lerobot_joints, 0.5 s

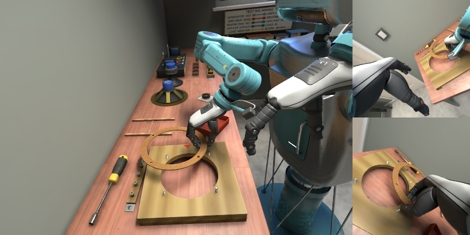R joints 119 -3 -94 99 69 -97 111, 484 78 923, 0 0 -100, 98 -18 0, 16, tips 15 31 124, 21 62 125, 4 62 125. L joints 152 76 -86 133 101 -98 59, 390 291 1090, 0 0 -100, -100 0 0, 96, tips 15 12 123, 21 -106 124, 4 -106 125. Torso joints 177. Base. Camera 575 529 1310, -3 -85 -53, -99 10 -10
{"right_j1.pos": 118.9, "right_j2.pos": -3.1, "right_j3.pos": -94.3, "right_j4.pos": 98.7, "right_j5.pos": 68.8, "right_j6.pos": -96.6, "right_j7.pos": 110.8, "right_grip.pos": 17, "right_thumb_x.pos": 14.8, "right_thumb_y.pos": 30.7, "right_thumb_z.pos": 124.3, "right_index_x.pos": 21.3, "right_index_y.pos": 61.8, "right_index_z.pos": 124.9, "right_middle_x.pos": 4.2, "right_middle_y.pos": 61.6, "right_middle_z.pos": 124.9, "left_j1.pos": 151.6, "left_j2.pos": 75.8, "left_j3.pos": -86.2, "left_j4.pos": 133.5, "left_j5.pos": 101.0, "left_j6.pos": -98.0, "left_j7.pos": 58.5, "left_grip.pos": 100, "left_thumb_x.pos": 15.2, "left_thumb_y.pos": 12.0, "left_thumb_z.pos": 123.1, "left_index_x.pos": 21.2, "left_index_y.pos": -105.7, "left_index_z.pos": 124.2, "left_middle_x.pos": 4.1, "left_middle_y.pos": -106.2, "left_middle_z.pos": 125.3, "t1.pos": 177.1, "forward.pos": 0.0, "left.pos": 0.0, "turn_left.pos": 0.0}

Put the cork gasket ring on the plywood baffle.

{"right_j1.pos": 118.5, "right_j2.pos": -19.6, "right_j3.pos": -93.5, "right_j4.pos": 83.4, "right_j5.pos": 69.5, "right_j6.pos": -97.7, "right_j7.pos": 111.6, "right_grip.pos": 1, "right_thumb_x.pos": 16.3, "right_thumb_y.pos": 36.8, "right_thumb_z.pos": 122.6, "right_index_x.pos": 21.1, "right_index_y.pos": 58.2, "right_index_z.pos": 124.0, "right_middle_x.pos": 4.2, "right_middle_y.pos": 60.1, "right_middle_z.pos": 124.2, "left_j1.pos": 151.6, "left_j2.pos": 75.8, "left_j3.pos": -86.2, "left_j4.pos": 133.4, "left_j5.pos": 101.1, "left_j6.pos": -98.1, "left_j7.pos": 58.5, "left_grip.pos": 100, "left_thumb_x.pos": 15.2, "left_thumb_y.pos": 12.0, "left_thumb_z.pos": 123.1, "left_index_x.pos": 21.2, "left_index_y.pos": -105.7, "left_index_z.pos": 124.2, "left_middle_x.pos": 4.1, "left_middle_y.pos": -106.2, "left_middle_z.pos": 125.3, "t1.pos": 176.3, "forward.pos": 0.0, "left.pos": 0.0, "turn_left.pos": 0.0}
